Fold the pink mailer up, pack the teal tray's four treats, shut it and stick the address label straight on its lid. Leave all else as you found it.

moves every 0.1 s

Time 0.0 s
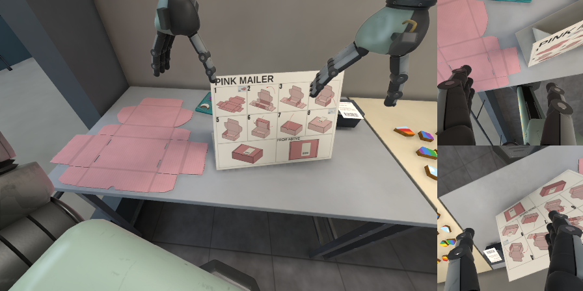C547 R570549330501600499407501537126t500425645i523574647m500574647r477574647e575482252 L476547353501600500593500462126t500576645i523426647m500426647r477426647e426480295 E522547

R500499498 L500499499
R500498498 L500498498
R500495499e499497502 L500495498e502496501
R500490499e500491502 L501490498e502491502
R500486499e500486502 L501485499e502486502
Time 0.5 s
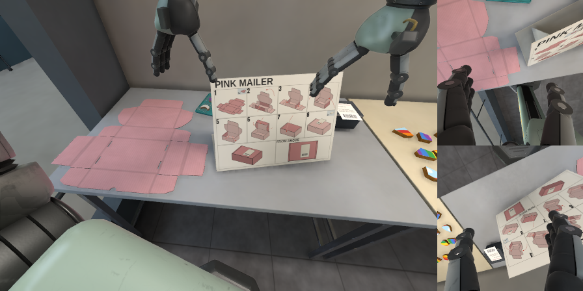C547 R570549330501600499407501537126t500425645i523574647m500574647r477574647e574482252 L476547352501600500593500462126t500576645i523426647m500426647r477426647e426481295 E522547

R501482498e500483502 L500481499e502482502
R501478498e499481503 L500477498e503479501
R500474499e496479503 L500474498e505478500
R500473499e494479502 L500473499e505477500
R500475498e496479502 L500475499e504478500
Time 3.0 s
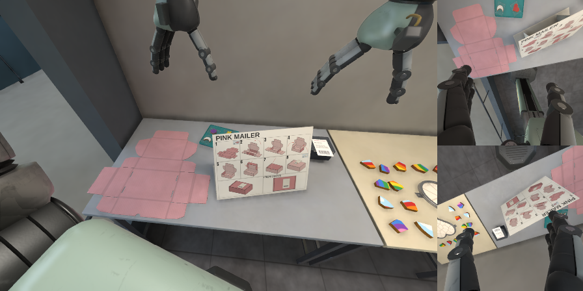C547 R570548330501600499407501537126t500425645i523574647m500574647r477574647e573482252 L476545352501600500593500462126t500576645i523426647m500426647r477426647e427481294 E522547

R500485498e505482502 L500485499e498482504
R500490498e504488503 L500490498e499487504
R501495499e500495503 L501494498
R501498499
hold
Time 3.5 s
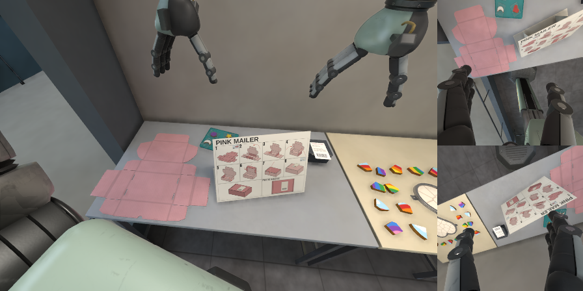C547 R570550330501600499407501537126t500425645i523574647m500574647r477574647e575482252 L476547353501600500592500462126t500576645i523426647m500426647r477426647e426480295 E522547

hold
hold
R500499497 B499503502
B497511506
B493522512
B489533519
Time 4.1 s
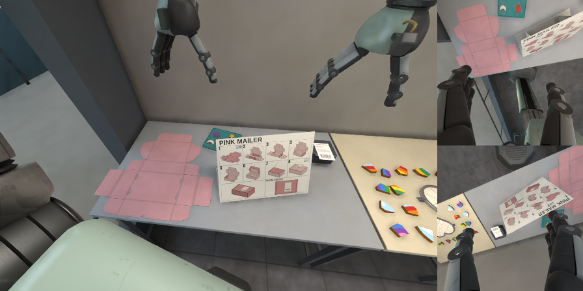C547 R570550330500600499407500537126t500425645i523574647m500574647r477574647e571481252 L476547352500600500593500462126t500576645i523426647m500426647r477426647e421480295 E522547

B486541525
B483549529
B481555532
B479560535
L500499498 B479560536
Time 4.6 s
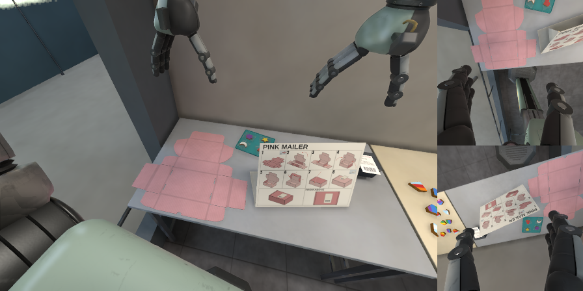C547 R570549329501600499407501537126t500425645i523574647m500574647r477574647e575481251 L476547352501600500593500462126t500576645i523426647m500426647r477426647e426480294 E522547

B478561536
B479559535
B480556534
B483549530
B486543525
